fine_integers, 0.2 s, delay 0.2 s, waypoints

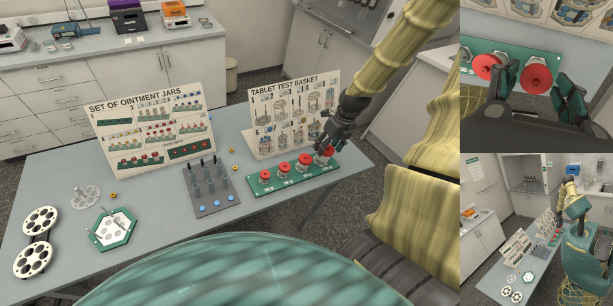R 488 -566 977, -1 0 -100, -8 -100 0, 70. Base. Head -20 51. Camera 122 -26 1601, 59 -21 -78, -34 -94 0
48814,-56601,97686,-31382,1258,136,6952,0,0,0,-3427,8954

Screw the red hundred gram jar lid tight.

48780,-56484,97697,-29163,-11521,56,6953,2,12,2,-3392,8955
